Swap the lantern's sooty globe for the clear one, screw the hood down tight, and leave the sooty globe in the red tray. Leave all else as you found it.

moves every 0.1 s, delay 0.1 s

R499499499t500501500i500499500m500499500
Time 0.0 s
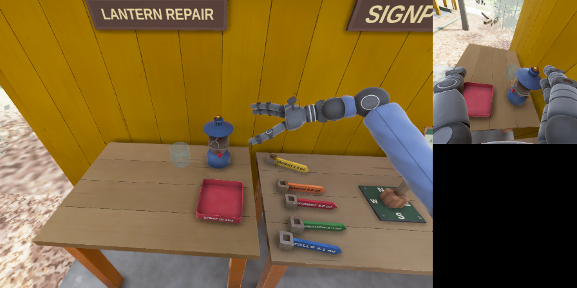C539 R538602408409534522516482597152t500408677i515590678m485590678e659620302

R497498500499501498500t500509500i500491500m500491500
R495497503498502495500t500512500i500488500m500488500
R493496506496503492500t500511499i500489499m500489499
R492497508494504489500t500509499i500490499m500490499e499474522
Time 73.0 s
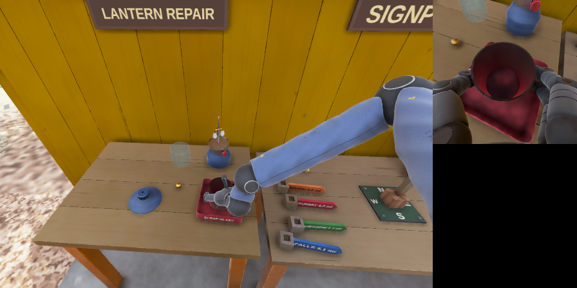C539 R505678385481569570596499527099t500435677i515557678m485557678e614553357

R499503499
R499503499499500500500
R498503498
R499498499500500500500
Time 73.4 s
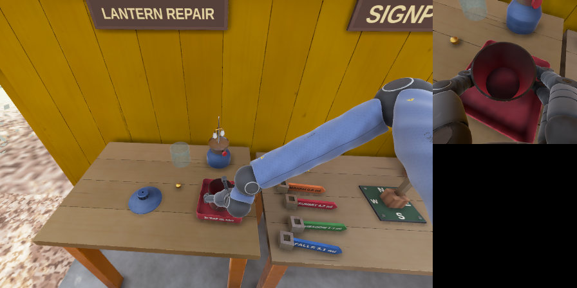C539 R505680385481570569596500527099t500436677i515557678m485557678e614555357

hold
hold
hold
hold
hold
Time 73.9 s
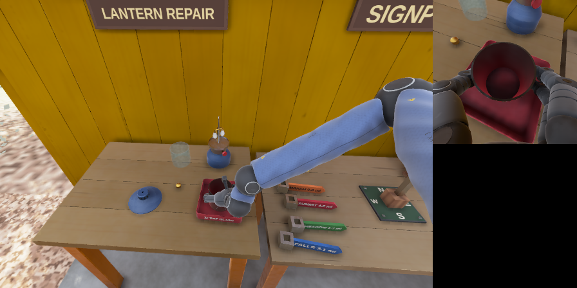C539 R506680385481569569596500527099t500436677i515557678m485557678e614554356

R499498498t500510500i500492500m500492500
Rt500502500i500499500m500499500
R499497498t500499500i500501500m500501500
Rt500498500i500503500m500503500
R499497498t500497500i500504500m500504500
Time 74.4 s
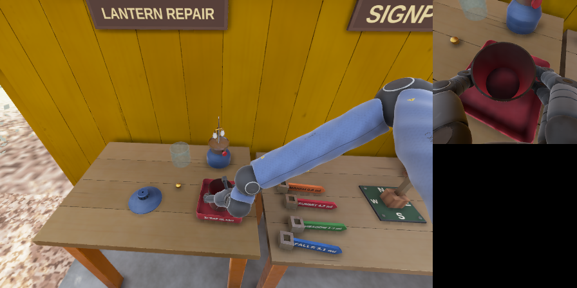C539 R506679385481569569596500527102t500434677i515558678m485558678e614554356

R499496497t500495500i500507500m500508500
R500493494t500488500i500514500m500515500
R501489490t500489500i500515500m500515500
R503483483
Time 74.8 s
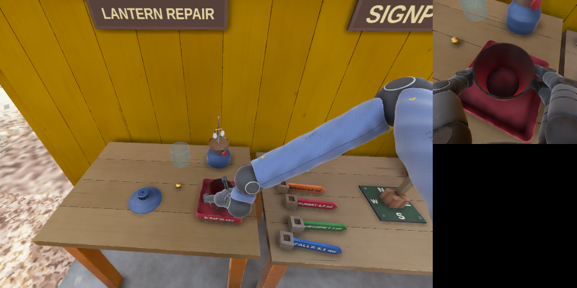C539 R506678383481569569596500527116t500428677i515566679m485566678e615554356

R505476476
R505468470500500499500t500500499e493480502
R502465471t500501500e480474507
R486471491501503499500e459481513
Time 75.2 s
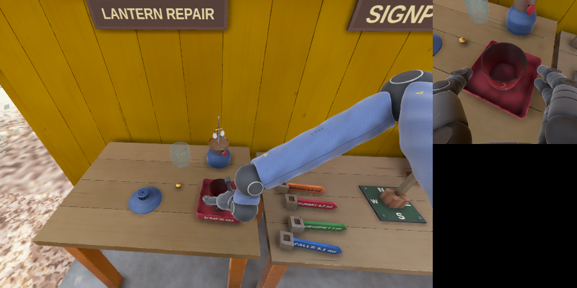C539 R508669374480570569596500527133t500421677i515576679m485576678e614549356

R471483515501506499500e442488519
R461491533502507499500e441491517
R460498538502507499500
R462501539502507500500
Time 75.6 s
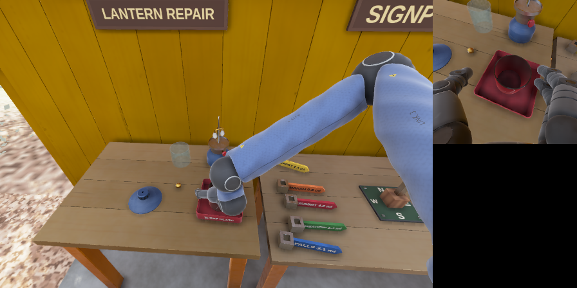C539 R499660378484569571598500522132t500422677i515577679m485577678e594542363

R462501538502506500500
R462501538502506500500
R461500539502506500500
R460500539502506500500
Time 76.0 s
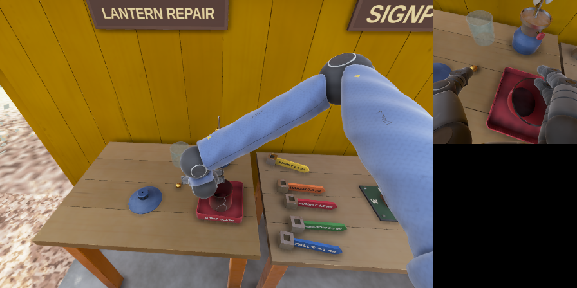C539 R483661394491567574599499512132t500422677i515577679m485577678e577544366

R461501539502506500500
R461502538502506500500
R461501538502505501500
R463501537503505501500
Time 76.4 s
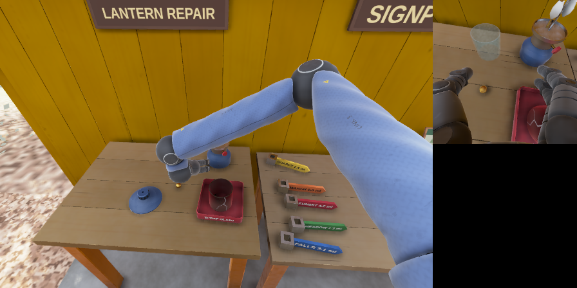C539 R467662411499566575600498503132t500422677i515577679m485577678e560548367

R466501535503505500500e463511497
R469501530502504500500e465507497
R474499525501503501500e475506497
R482499518501502501500e483508499
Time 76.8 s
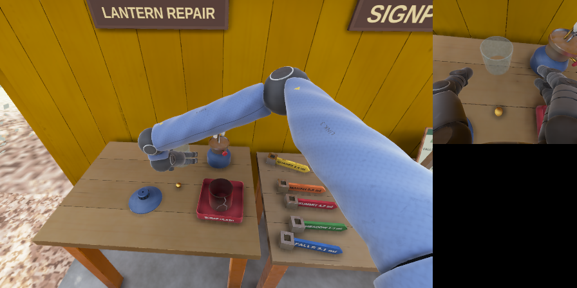C539 R453663426504564577600499496132t500422677i515577679m485577678e544552366

R489500512501502500500
R494498505
R497497501
hold
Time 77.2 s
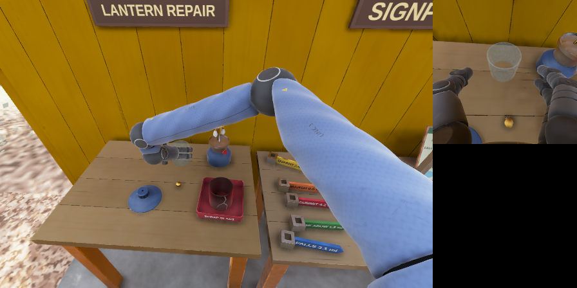C539 R448661432507564577600499492132t500422677i515577679m485577678e538552365

hold
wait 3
R501499499
hold
hold
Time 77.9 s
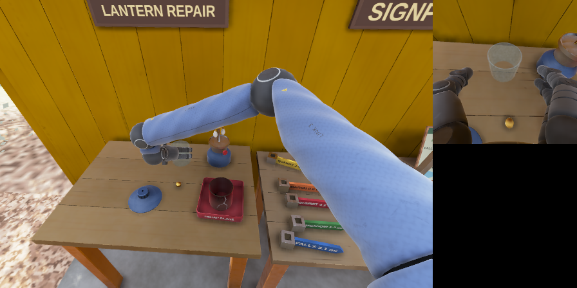C539 R448661432506563577600499493132t500422677i515577679m485577678e538552366

hold
R501506508t500505500i500496500m500496500
R502514517501500501500
R503521525m500496500
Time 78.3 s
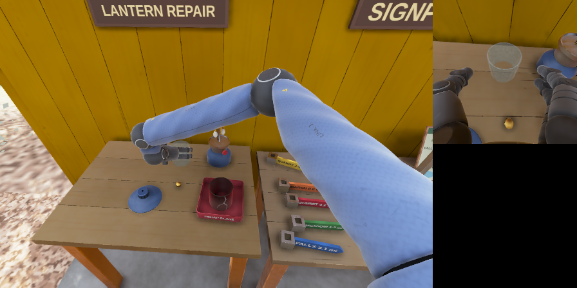C539 R448662434506563577600499493131t500423677i515576679m485576678e538553366

R504525530t500502500i500497500m500497500e498513499
R503525530t500498500i500500499m500499500e496513499
R503522528t500503501i500496501m500496501e496515498
R501519521t500499500i500499500m500499500e497516499
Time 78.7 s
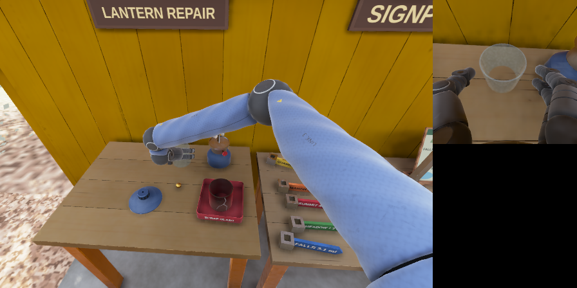C539 R449675446506563578600500492123t500427677i515572678m485572678e537560365

R501512515t500507501i500495501m500495501e501516499
R500506507t500501499i500500499m500500499e504513500
Rt500504500i500497500m500497500e504509500
Rt500498499i500502499m500502499
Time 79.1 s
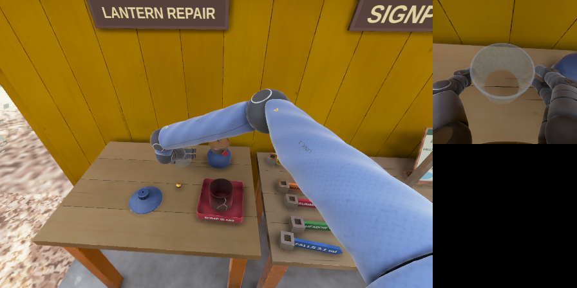C539 R450681453506563577600500492116t500430677i515569679m485569679e537566365

hold
hold
Ri500501500
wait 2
Rt500509500i500491500m500491500
Rt500513500i500488500m500487500
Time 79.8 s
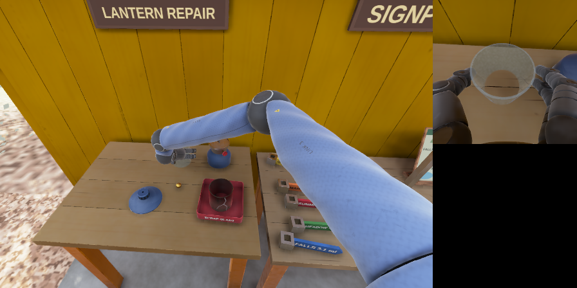C539 R450681453506563578600500493120t500428677i515571678m485570678e538566365

Ri500488500m500487500
Rt500497500i500499500m500499500
Rt500501501i500497501m500497501
Rt500508501i500494501m500493501
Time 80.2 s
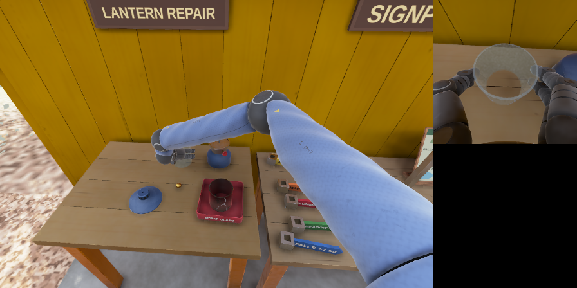C539 R450681453506563578600500493103t500436677i515562678m485561678e538566365

Rt500513501i500490501m500490501
Ri500491500
Rt500515500i500487500m500487500
hold
R500499499t500515499
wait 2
R500493499
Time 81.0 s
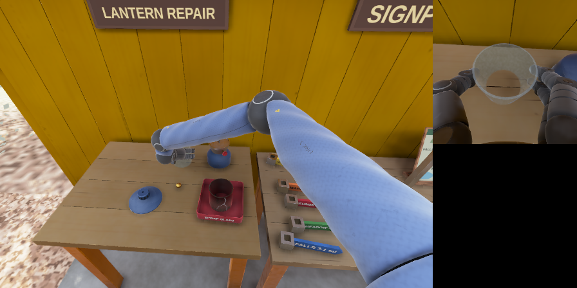C539 R450681453506563578600500493100t500437677i515559678m485559678e538566365

R500487499500499500500
R500478499
R500471499500499500500
R500462499500498500500
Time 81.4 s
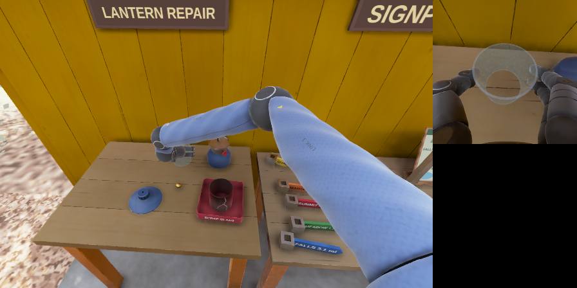C539 R450676453505563578600500494100t500437677i515559678m485559678e539563365

R500455499500498500500
R500449499500498500500
R499446499500498500500
R500444500500498499500
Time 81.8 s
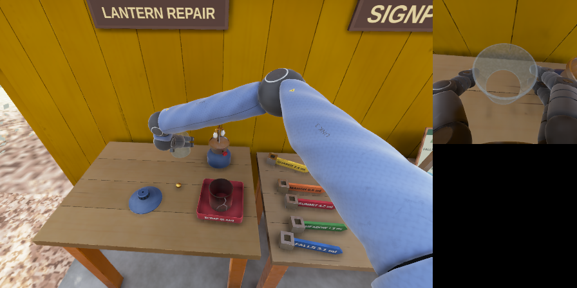C539 R450659453502563578600501497100t500437677i515559678m485559678e544550366

R499445499500497500500
R500445500500497500500
R500445499500498500500
R499445499500498500500
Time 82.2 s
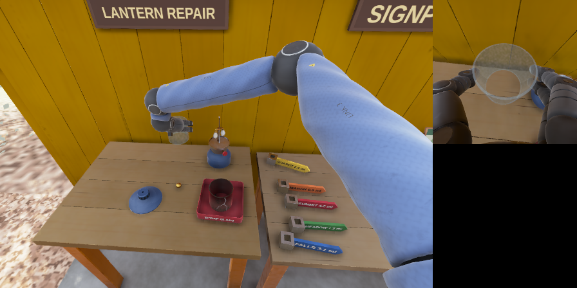C539 R450635453499563578600500501100t500437677i515559678m485559678e550535365

R500445499500498500500
R506446500500497499500
R513449499500497499500
R527458500500497500500
